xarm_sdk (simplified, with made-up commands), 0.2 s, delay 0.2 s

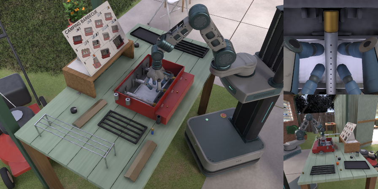R 564 -105 69, 0 -1 -100, 100 -2 0, 41, tips 0 -29 156, 31 0 156, 0 31 157, -30 0 157. Base. Camera 951 957 1167, -19 -67 -72, -96 28 -1
arm.set_servo_cartesian([563.6, -105.2, 68.9, -179.9, 0.6, 88.7])
arm.set_gripper_position(217)
arm.move_thumb(0.0, -29.5, 155.6)
arm.move_index(30.8, 0.0, 156.4)
arm.move_middle(0.0, 30.6, 156.7)
arm.move_ring(-29.7, 0.0, 157.1)
base.move(0.0, 0.0, 0.0)

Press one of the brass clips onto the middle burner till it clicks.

arm.set_servo_cartesian([563.6, -105.2, 81.2, -180.0, 0.7, 88.7])
arm.set_gripper_position(265)
arm.move_thumb(0.0, -34.1, 157.8)
arm.move_index(34.2, 0.0, 157.4)
arm.move_middle(0.0, 35.3, 157.5)
arm.move_ring(-34.5, 0.0, 157.9)
base.move(0.1, 0.0, 0.0)
